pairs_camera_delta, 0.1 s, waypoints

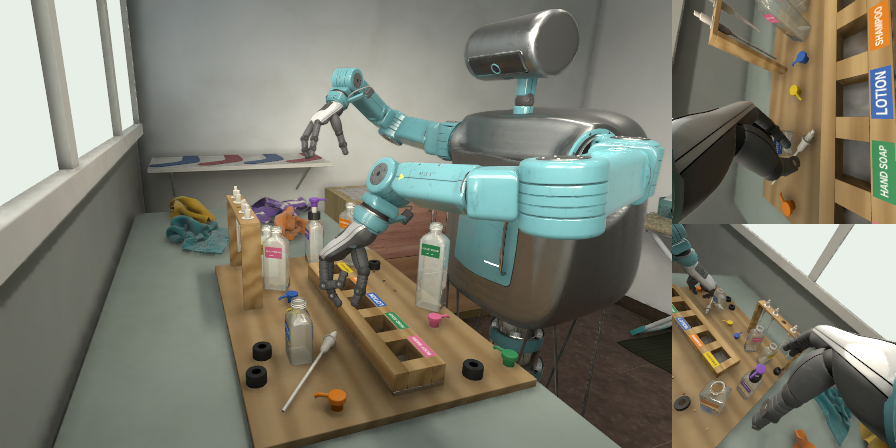R -22 -193 1141, 10 99 12, -80 15 -58, 96, tips 15 -12 123, 24 105 124, 6 106 125. L 16 134 749, 6 99 -10, 93 -9 -36, 8, tips 16 -29 123, 16 -60 124, 6 -44 74. Base. Camera 447, 2 -96 -28

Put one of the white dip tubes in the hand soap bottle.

R: position x=+0 y=+0 z=+0 rotation rx=+0.3 ry=+0.4 rz=+0.2 thumb thumb_x=+0 thumb_y=+0 thumb_z=+0 index index_x=-1 index_y=+0 index_z=+0 middle middle_x=+0 middle_y=+0 middle_z=+0 | L: position x=-21 y=+15 z=+25 rotation rx=-3.4 ry=+2.7 rz=+1.2 grip=-4 thumb thumb_x=+1 thumb_y=-7 thumb_z=-1 index index_x=+1 index_y=+5 index_z=-1 middle middle_x=+0 middle_y=+0 middle_z=-1 | base forward=+0 left=-1 turn_left=+0.0
